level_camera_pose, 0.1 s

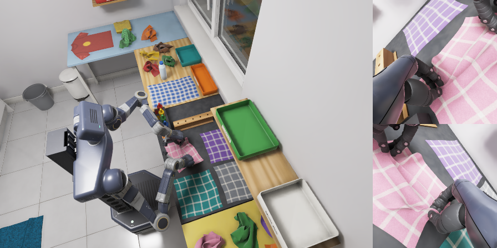R -73 1310 576, 0 100 1, 72 -1 70, 0, tips 17 43 121, 17 56 126, 6 51 123, -10 43 56, -22 42 51. L -126 1312 737, 1 100 0, -99 1 -16, 0, tips 16 -41 124, 25 -54 126, 7 -54 125, -10 -43 56, -22 -42 51. Base. Camera 1338, -5 82 57, 100 6 0
R482828394500600501572499570000t500500500i500500500m500500500r500500500l500500500 L469828434501600500401501484000t500500500i500500500m500500500r500500500l500500500 B500500500

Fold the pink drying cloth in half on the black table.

R482824394501600501572499570000t502524488i501479491m499488493l501499500 L469824434t503467482i495517492m498517490r500501500
